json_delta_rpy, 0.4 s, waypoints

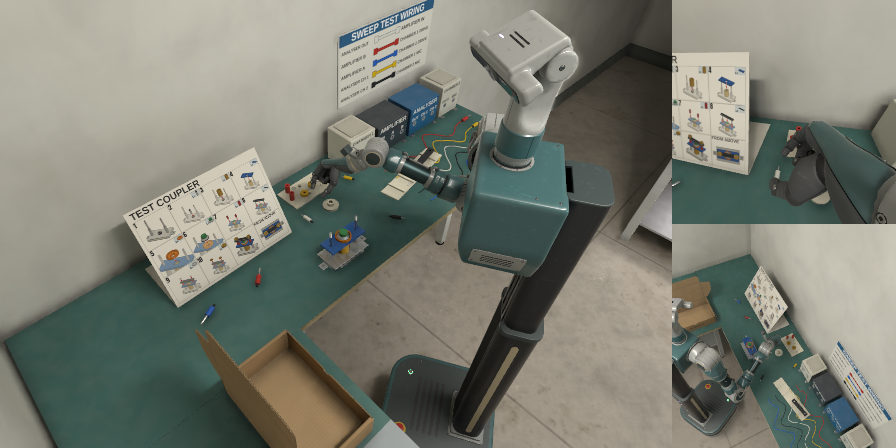R 531 -267 139, 35 52 -78, 83 -56 -1, 21, tips 15 22 124, 15 72 125, 6 43 74, -10 40 66, -21 39 59. Base. Camera 167 746 1113, 20 -66 -72, -96 -29 0

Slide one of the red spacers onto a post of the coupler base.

{"arm": {"position": {"x": 91.2, "y": -78.8, "z": -77.8}, "rotation": {"roll": 2.5, "pitch": -2.0, "yaw": -28.3}, "thumb": {"thumb_x": 0.2, "thumb_y": 0.0, "thumb_z": 0.0}, "index": {"index_x": 0.0, "index_y": -1.0, "index_z": 0.0}, "middle": {"middle_x": 0.0, "middle_y": 0.1, "middle_z": 0.2}, "ring": {"ring_x": -0.1, "ring_y": -0.1, "ring_z": -0.5}, "little": {"little_x": 0.1, "little_y": 0.1, "little_z": -0.2}}}
